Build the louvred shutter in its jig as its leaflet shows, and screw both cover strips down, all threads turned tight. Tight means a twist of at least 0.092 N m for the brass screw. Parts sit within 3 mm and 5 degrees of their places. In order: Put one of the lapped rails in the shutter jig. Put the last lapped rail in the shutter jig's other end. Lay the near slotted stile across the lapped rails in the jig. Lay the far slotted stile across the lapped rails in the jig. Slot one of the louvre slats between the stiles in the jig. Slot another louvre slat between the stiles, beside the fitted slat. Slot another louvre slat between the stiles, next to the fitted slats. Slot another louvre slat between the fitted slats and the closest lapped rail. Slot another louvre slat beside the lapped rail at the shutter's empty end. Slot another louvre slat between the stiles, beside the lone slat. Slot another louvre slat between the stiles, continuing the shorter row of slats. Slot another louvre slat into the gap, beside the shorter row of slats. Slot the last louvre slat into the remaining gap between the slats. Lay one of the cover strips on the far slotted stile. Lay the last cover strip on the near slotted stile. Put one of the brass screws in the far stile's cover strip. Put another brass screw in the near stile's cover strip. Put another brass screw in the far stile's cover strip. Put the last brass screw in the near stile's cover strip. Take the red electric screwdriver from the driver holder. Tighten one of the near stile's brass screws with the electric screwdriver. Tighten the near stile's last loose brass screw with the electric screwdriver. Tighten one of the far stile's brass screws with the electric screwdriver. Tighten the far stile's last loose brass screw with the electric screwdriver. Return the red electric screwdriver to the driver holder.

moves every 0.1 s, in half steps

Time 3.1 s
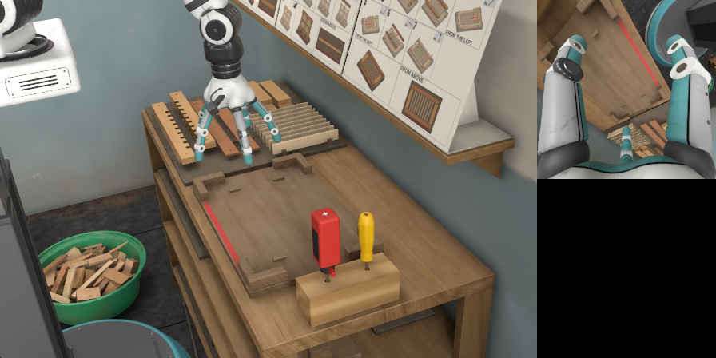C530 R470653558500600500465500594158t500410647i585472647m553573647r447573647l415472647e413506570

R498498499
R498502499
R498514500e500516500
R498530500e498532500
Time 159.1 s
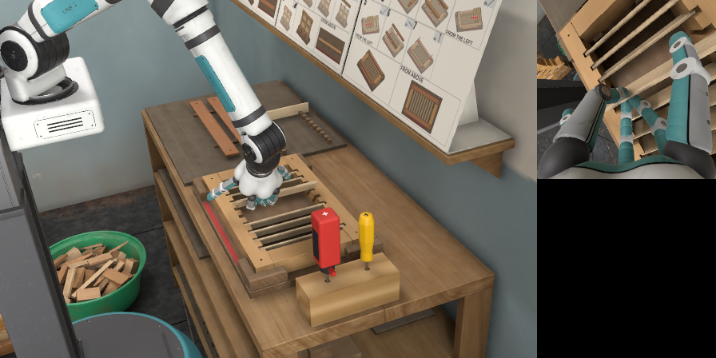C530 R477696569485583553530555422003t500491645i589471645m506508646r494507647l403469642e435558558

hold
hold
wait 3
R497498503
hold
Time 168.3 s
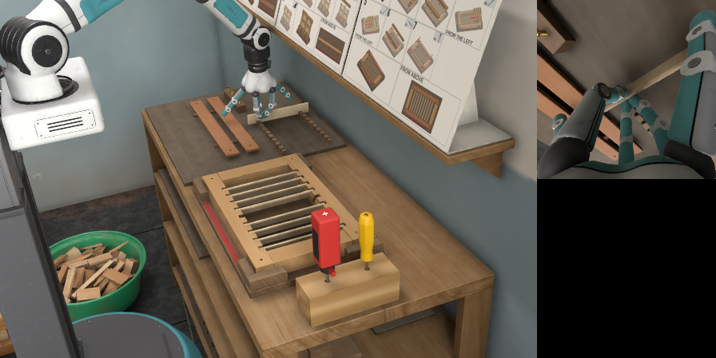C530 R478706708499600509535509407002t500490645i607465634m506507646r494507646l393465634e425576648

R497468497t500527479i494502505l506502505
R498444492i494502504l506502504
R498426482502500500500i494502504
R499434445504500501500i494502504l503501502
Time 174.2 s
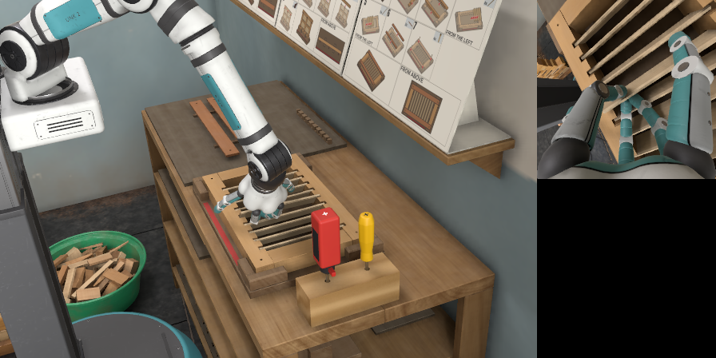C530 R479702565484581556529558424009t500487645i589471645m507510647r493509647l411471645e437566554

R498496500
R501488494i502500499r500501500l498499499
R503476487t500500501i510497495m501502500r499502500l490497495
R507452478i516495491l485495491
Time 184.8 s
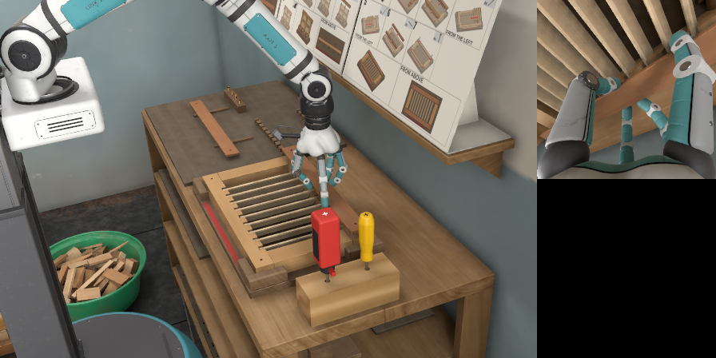C530 R515698587500600500594500535037t500472646i590470644m514522645r486521646l404468642e443563587

hold
hold
Rt500529483m499477490r502476488
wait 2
R496498501
hold
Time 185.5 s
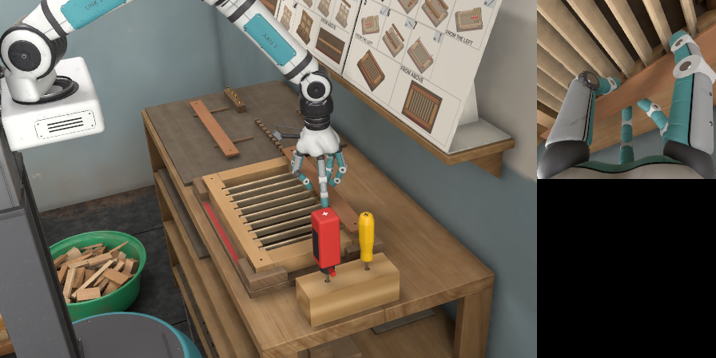C530 R515698587500600500594500535037t500472646i590470644m514522645r486521646l404468642e443563588

R498498500m500476490r501475488
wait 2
R500502500
R500506500m501477490
R500512498498498500500
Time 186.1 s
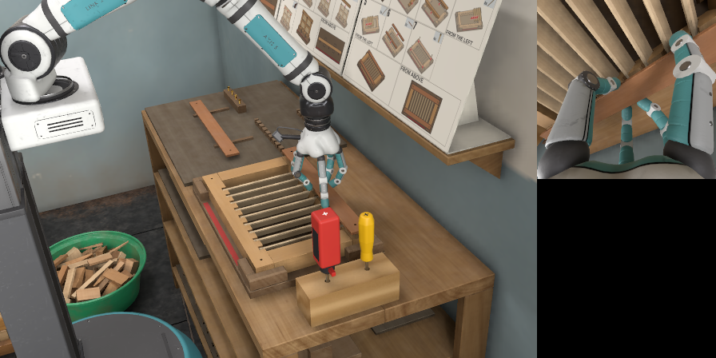C530 R515699587500600500594500535037t500472646i590470644m514521645r486521646l404468642e444564588

R500514498r500476489
R500510500
R500506500
Rm502477490
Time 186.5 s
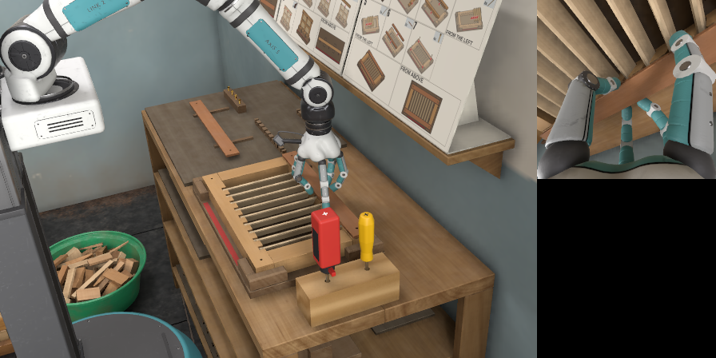C530 R516702587500600499593500536037t500472646i590470644m514521645r485521646l404468642e445566588

hold
hold
hold
Rt500530482m503476491r499475489
Rt500516492m500488496r501488495
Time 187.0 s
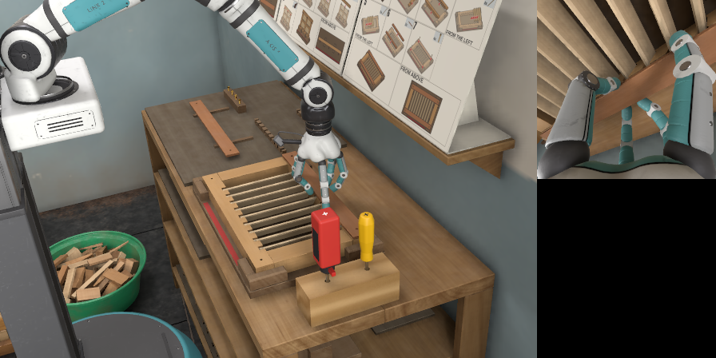C530 R516702587500600499593500536037t500472646i590470644m515521646r485521646l404468642e445566588

Rt500500501i500501500m499500500r501500500
Rt500499500i500500501m500501500r499500500
Ri499500500m501500500r499500500
R498500499t500500499i499500500m502500500r499500500
Rt500499500i501500499m502500500r498501500l499500499
Rt500495500i504499498m505504500r495504500l498499498
Rt500494500i513497493m506505500r494505500l495499496
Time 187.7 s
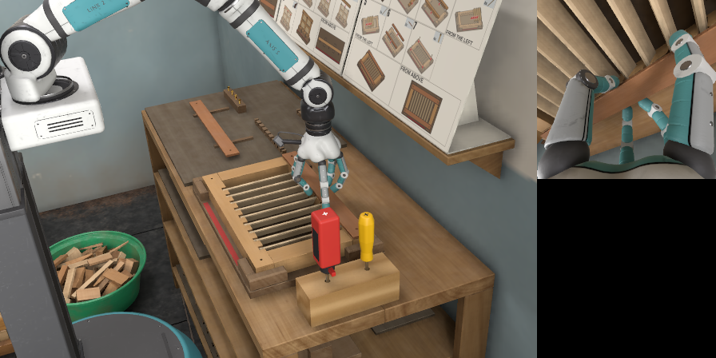C530 R516702587500600499593500536044t500468647i590470644m516525646r484524646l404468642e445566588

Rt500496500i516496491l488497491
Rt500499500l487496491
R498490500i510497492m501500500
R498478500i508497493l493498495
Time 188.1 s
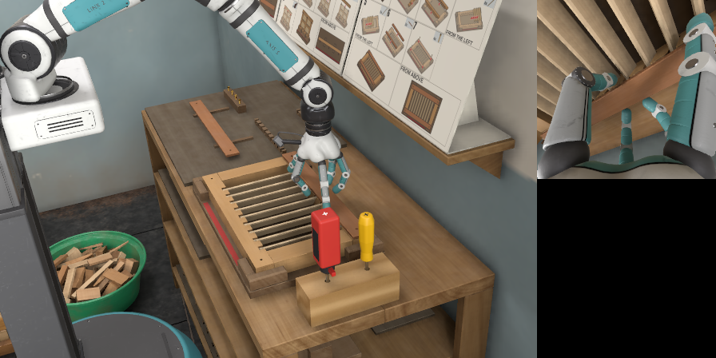C530 R516702587500600499593500536055t500465647i606466635m521529646r479529646l391464633e445565588

R491462512
R479448532
R462452558i502500498l499500499
R444474585l498499498
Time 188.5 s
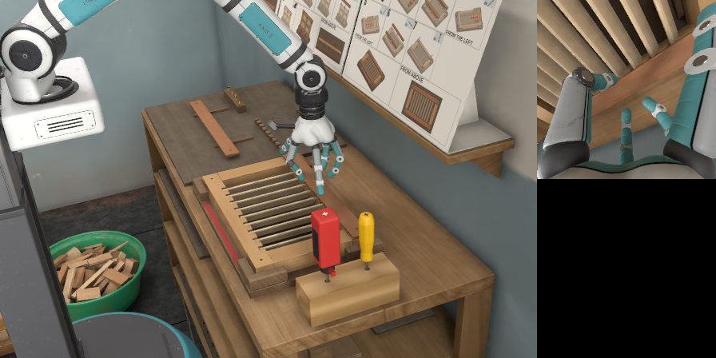C530 R512693593501600499593500536055t500465647i612463630m521528646r479529646l389464631e440557591

R432494604
R429500609
R428500607
R428500607
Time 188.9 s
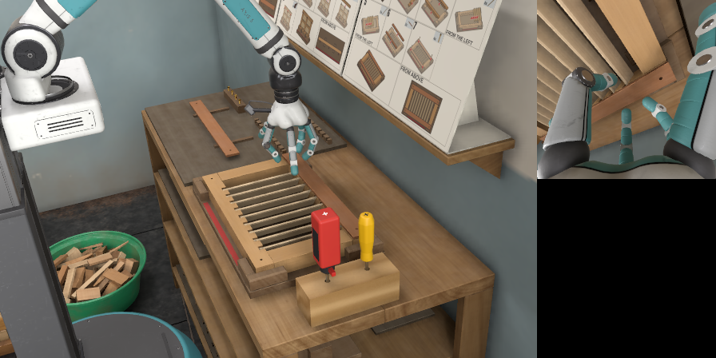C530 R497693616501600499593500536055t500465647i612464629m521528646r479529646l387463629e434550603

R428500605
R428500605502500501500
R428500607
R428498607
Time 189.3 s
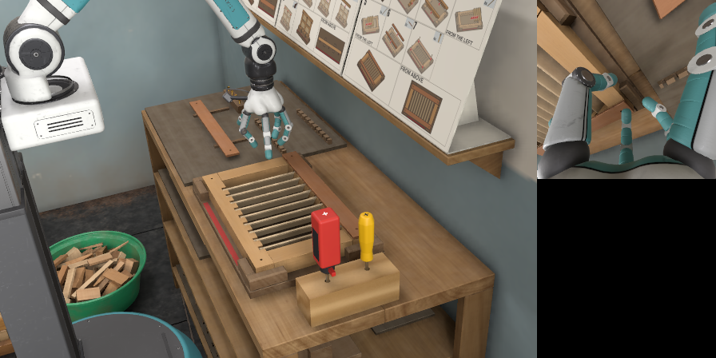C530 R482693639500600499594500535055t500465647i612464629m521528646r479529646l387463629e427547616

R430498605
R430500605
R430500605
R430500605
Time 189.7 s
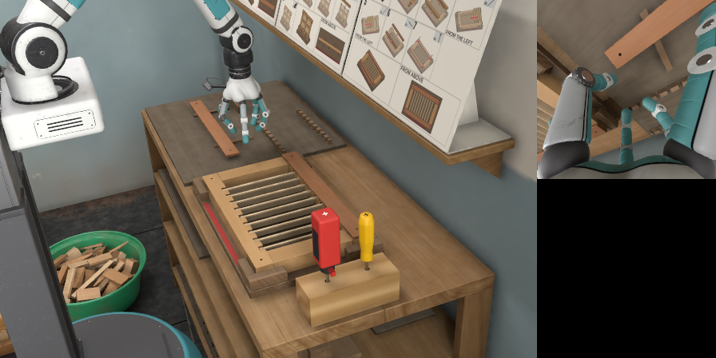C530 R467693662500600499594500535055t500465647i612464629m521528646r479529646l387463629e420547628

R430500605502502501500
R428500605
R430500605
R430502605
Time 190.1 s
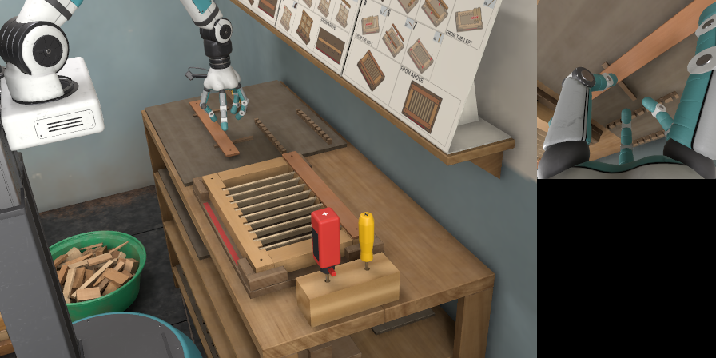C530 R452694685500600499594500535055t500465647i612464629m521528646r479529646l387463629e411549640

R439518592
R452544569
R471554542
R488544517502500500500
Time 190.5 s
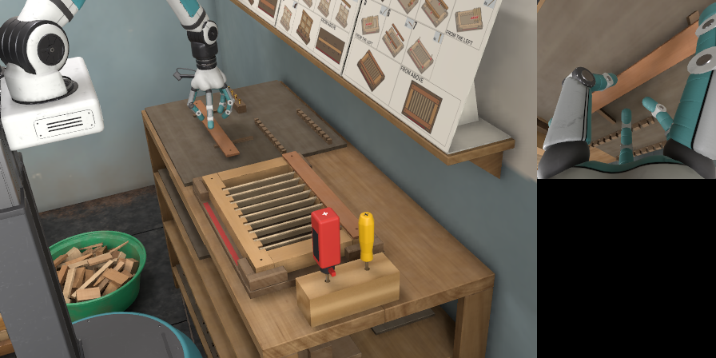C530 R442701701500600499594501535055t500465647i612464629m521528646r479529646l387463629e407557651

R497524503
R499510496
hold
hold
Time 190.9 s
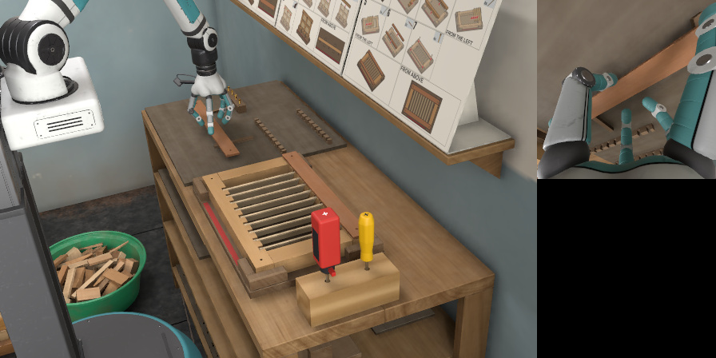C530 R441705701500600500594500535055t500465647i612464629m521528646r479529646l387463629e408559652

hold
hold
hold
R499496496
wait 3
R500504500
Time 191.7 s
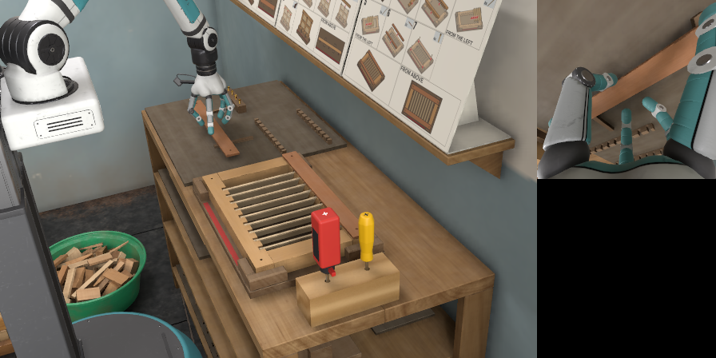C530 R442705701500600500594500535055t500465647i612464629m521528646r479529646l387463629e408559652

R498512500
R498518499
R498522499
R500518498
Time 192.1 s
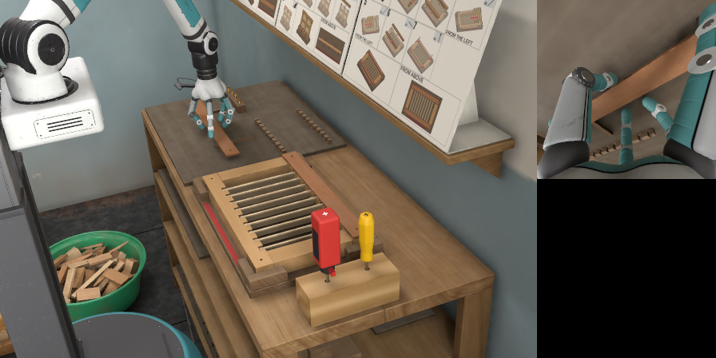C530 R441709701500600500594500535055t500465647i612464629m521528646r479529646l387463629e409562653

R500510498
hold
hold
hold
Rt500504500m498499500r502498500
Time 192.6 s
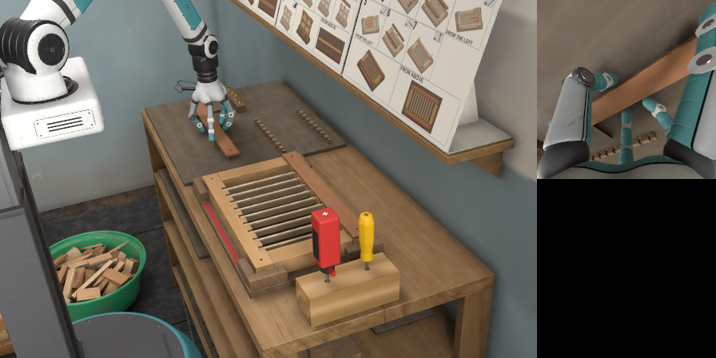C530 R441710701500600500594500535055t500465647i612464629m521528646r479529646l387463629e409563654

Rt500507500m496496500r504495500
Rt500510500m494493500r506492500
Rt500505500m495493500r502496500
Rt500500499m498497500r499500500
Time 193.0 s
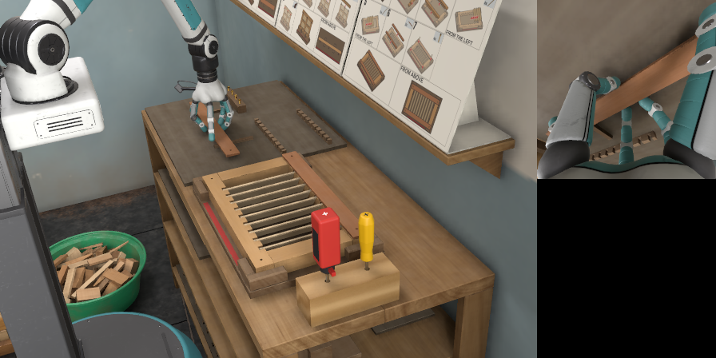C530 R441710701500600500594500535043t500471647i612464629m517524647r483524647l387463629e409563654

Rt500511494i499500501m496493496r505492496l502501501
Rt500523488i497501503m491486491r511484491l504502504
Rt500531482i495501504m486480486r516478486l507502506
R500490498i494502505m487479487r514479487l507502506
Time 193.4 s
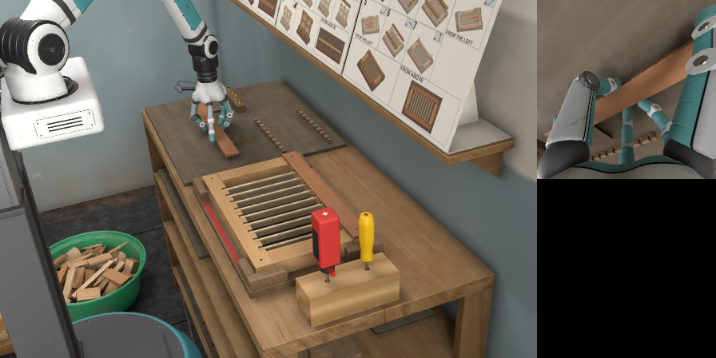C530 R441710701500600500594500535038t500474646i609465632m514523645r487523645l393465634e409563654

R500480498i494502505r511479488l507502505
R499458496i494502505m491478488r509478488l506502505
R500436490i494502504r509477488
R504428466i494502504r508477488l505502503
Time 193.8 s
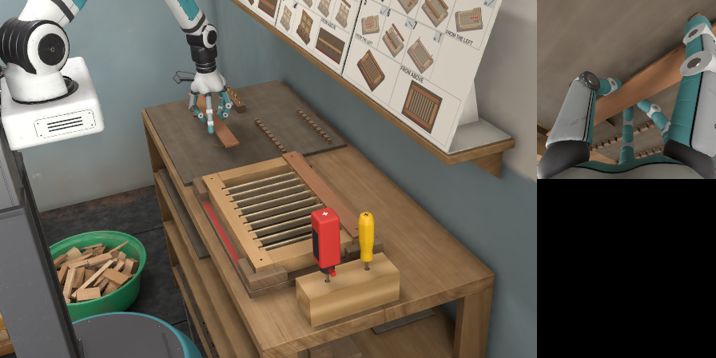C530 R442701700500600500594500535037t500474646i602467637m513523645r487523645l399467639e407557651

R512444427i494502504m492478488l503501502
R517464395i494502504
R519480380i494502504r507477488l503501502
R520490376i494502503m493477488
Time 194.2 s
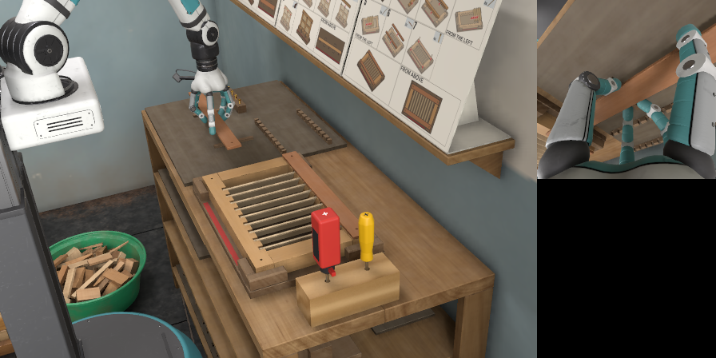C530 R445694678500600500594500535037t500474646i596469642m513523645r487523645l403468642e409546639

R520492374i494502503l502501501
R520492374i494502503m494477488r507476487
R520492374r506476488l501500500
R520492374l502500501
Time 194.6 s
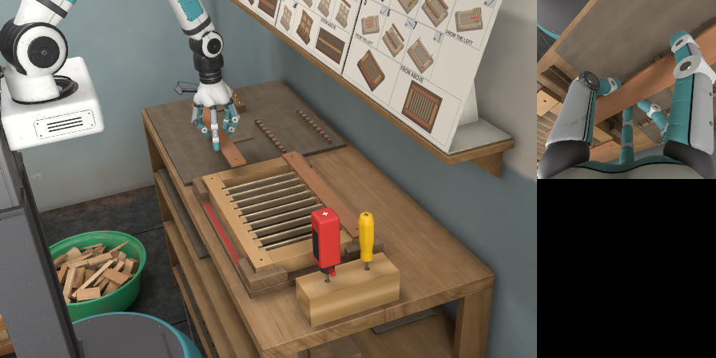C530 R450693652500600501594500535037t500473646i590471645m513523645r486523645l405469643e413539626

R520492374
R520492374m495476489r506476488l503501502
R520492374
R520492374
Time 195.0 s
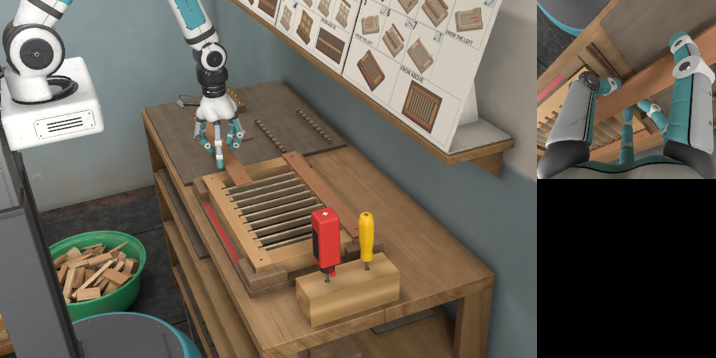C530 R454692626500600501594500535037t500473646i589471645m514523645r486523645l407470644e417536612

R520492374m496476488r505476488l500501500
R522492376
R522492374
R522492374m497476488r504476488
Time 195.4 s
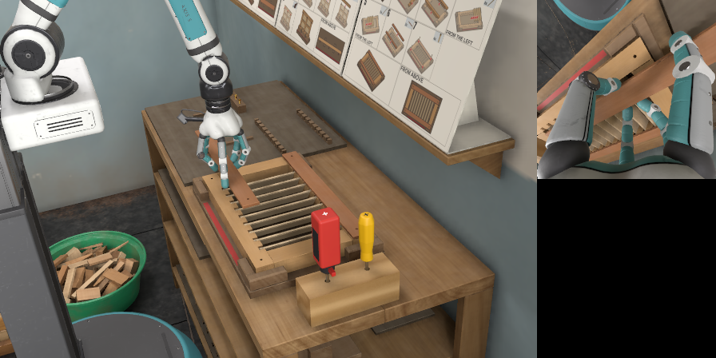C530 R459690599500600501594500535037t500473646i589471645m514523645r486523645l407470644e419534596

R520492374
R522492376
R522496376m498476489r503476489l501500500
R520510391
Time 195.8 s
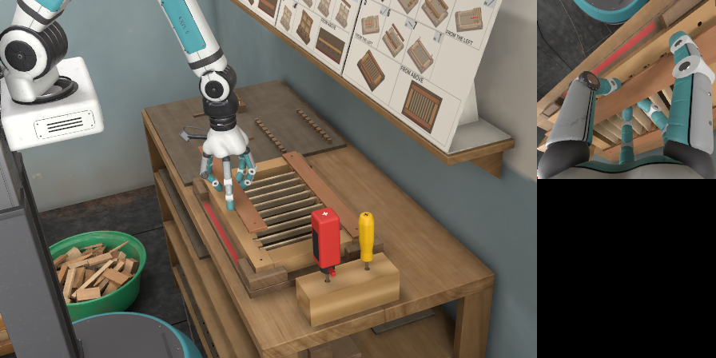C530 R463690573500600501594500535037t500473646i589471645m514522645r486522645l408470644e420534581

R513534415
R508546447r502476489l502501501
R505538476
R503522493
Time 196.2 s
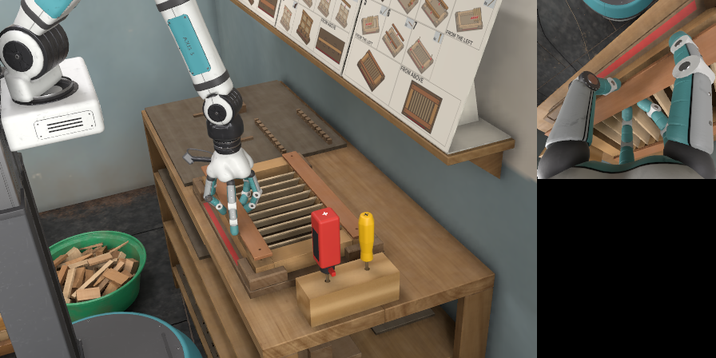C530 R465698564500600500594500535037t500473646i589471645m514522645r486522645l409470644e426541573

Rm499476489r501476489l503501501
R498500500
hold
hold
Rt500529482m500476489
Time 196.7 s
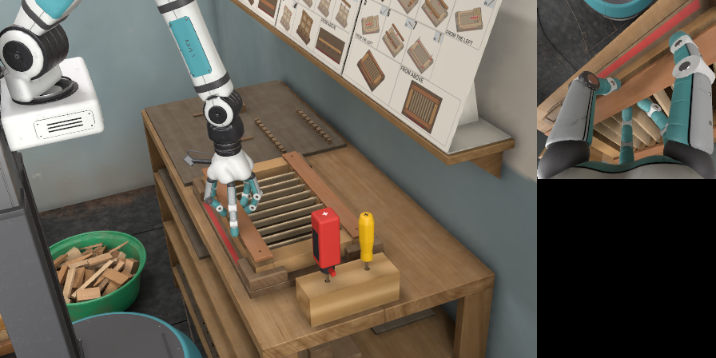C530 R465699564500600500594500535037t500473646i589470645m514522645r485522645l411470645e427542573

hold
R498498500m501476489r500476489
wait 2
R498504500
R498508500499500502500r499476490
R498514500
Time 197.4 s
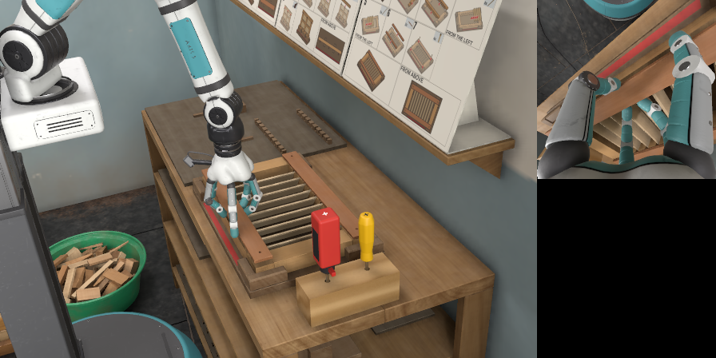C530 R465700564499600500594501535037t500473646i589470645m514522645r485522645l411470645e428543573

R498514500m502476490
R498510500
R498506499
hold
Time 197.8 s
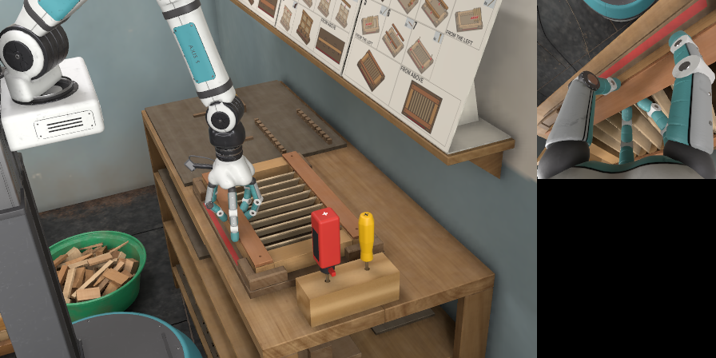C530 R465702564499600499594501535038t500473646i589470645m515522645r485522645l411470645e429545573

Rm503475490r498476490
hold
hold
R498498500
Rr497476490
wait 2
Rt500519490i500501500m499485494r501486494l500501500
Rt500503498i500501500m500497499r500497499l500501500
Rt500499500i499500500m501500500r499500500l501500500
Ri500500501m501500500r499500500l501500500
Rt500500499i500501500m502500500r499500500l500501500
Rt500500499i500501500m502500500r498500500l500501500
Rt500497500m504503500r496503500
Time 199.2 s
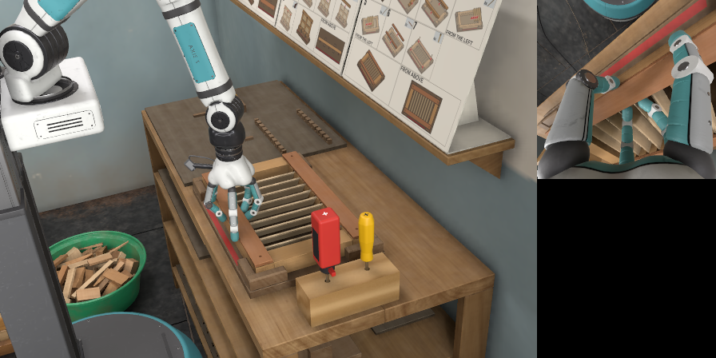C530 R465702564499600499594501535042t500470646i589470645m516524646r485524646l411469644e429545573

Rt500496500
hold
Rt500499500m501501500r499501500
R500492498
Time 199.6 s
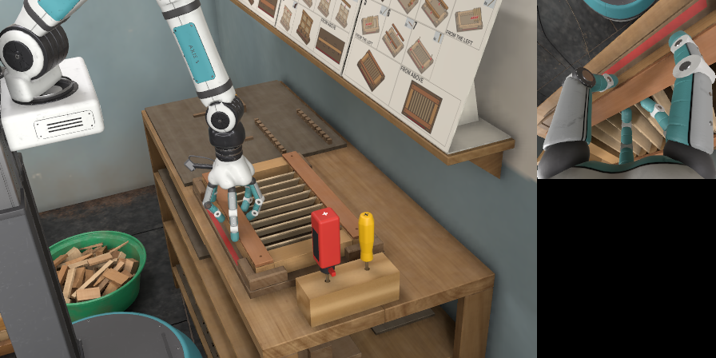C530 R465702564499600499594501535050t500466646i589470645m519527646r481527646l411470644e429545573

R498476499
R498460500m499500500
R498452500i508498496m500500501l493498497
R496458501t500499501i513496493m501501501r499501501l485496492
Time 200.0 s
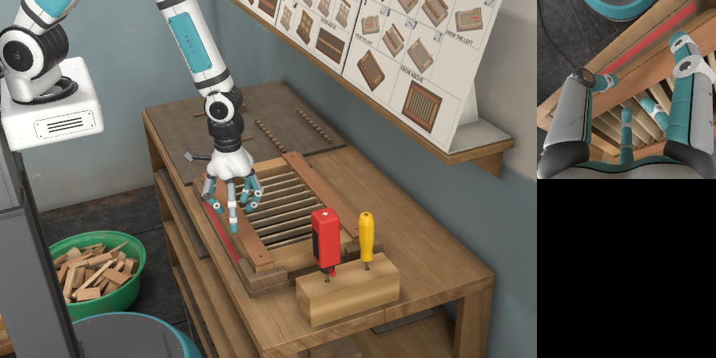C530 R465695564499600499594501535050t500467646i590470644m518527646r481527646l410470644e425540574

R498476500i517495490l482495489
Ri513496492m502501500l485496490
Rt500499500i511497492r499501500l490497492
Ri507498494l493498495
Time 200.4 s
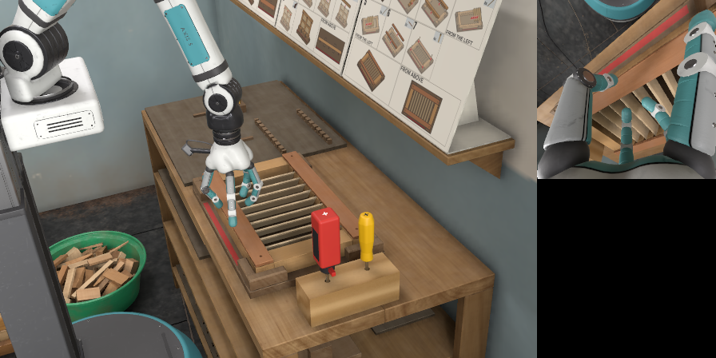C530 R465692564499600499594501535052t500466647i608465634m520528646r480528647l392465633e423538575

Rt500498501m501502501r498502501
Rt500487504i496501503m507510504r492510504l504501503
Rt500471505i487504509m519526505r481526505l514505510
Rt500455501i480507513m527537501r473537501l522507515
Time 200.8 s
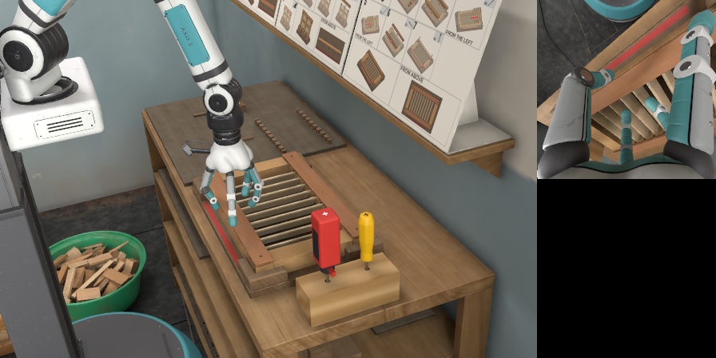C530 R465692564499600499594501535077t500453651i604466637m527537650r473537650l393465634e423538575

Rt500458496i482506509m526535496r475535496l521507512
Ri489504505m517523495l514505508
Rt500487496i496501500r492511496
Ri500500499
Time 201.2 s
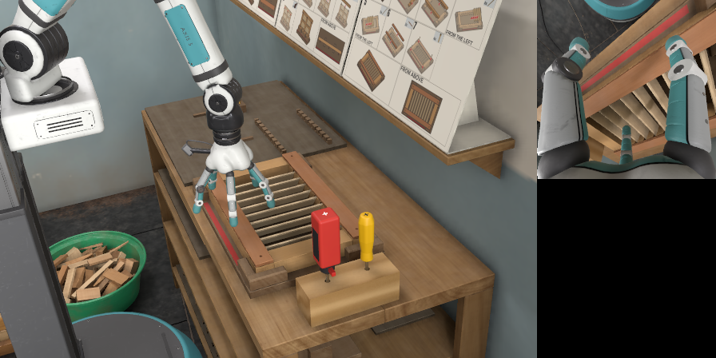C530 R465693564499600499594501535158t500411647i585472647m552572647r448571647l413472646e423538575

hold
R498498500t500503500i499500500m499500500r500499500l502500500
R497498513t500512500i496501500m497497500r503496500l505501500
R497498531t500513500i493502500m495494500r505494500l508502500
